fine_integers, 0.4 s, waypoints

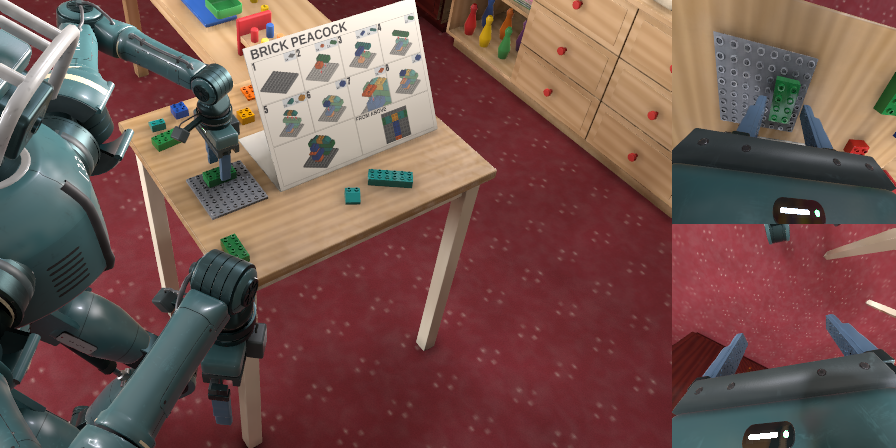R 382 -167 213, 0 0 -100, 0 100 0, 110. L 227 418 41, 0 0 -100, -61 79 0, 48. Base. Camera 523 -663 1077, -3 68 -74, 99 10 6
38201,-16690,21318,19,31414,7,11000,22745,41768,4148,-10194,29706,70,4817,0,0,0

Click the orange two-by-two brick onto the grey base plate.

38185,-16692,21295,19,31414,8,11000,18394,47481,6308,-4304,31138,87,4984,-3,2,1
